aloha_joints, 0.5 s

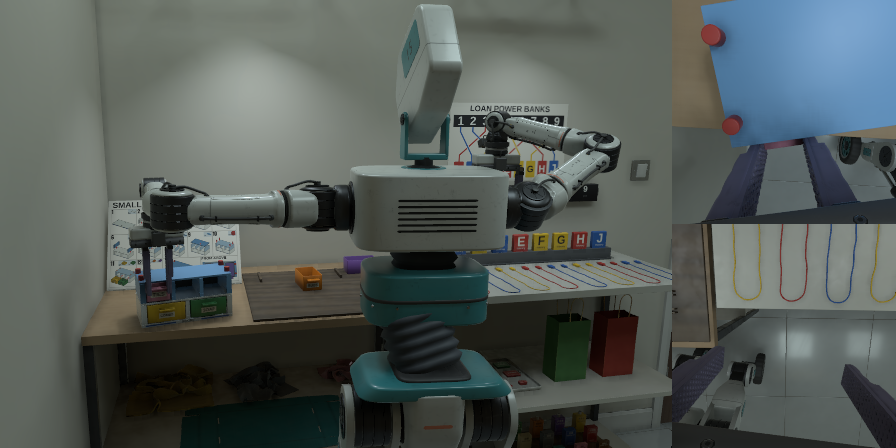R joints 129 57 -106 101 -66 103 -136, 420 -300 1138, 0 0 -100, 0 -100 0, 128. L joints 85 108 -84 94 -88 91 5, 258 637 966, 0 0 -100, 33 -94 0, 39. Torso joints 386. Base. Camera -1219 321 1416, 98 -9 -19, -9 -100 1
[1.475, 1.889, -1.465, 1.633, -1.542, 1.582, 0.083, 0.30, 2.249, 0.991, -1.847, 1.767, -1.155, 1.792, -2.370, 1.00, 0.386, 0.000, 0.000, 0.000]

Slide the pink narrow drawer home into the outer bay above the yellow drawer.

[1.475, 1.891, -1.466, 1.636, -1.543, 1.579, 0.085, 0.40, 2.249, 0.991, -1.847, 1.767, -1.155, 1.792, -2.370, 1.00, 0.386, 0.000, 0.000, 0.000]
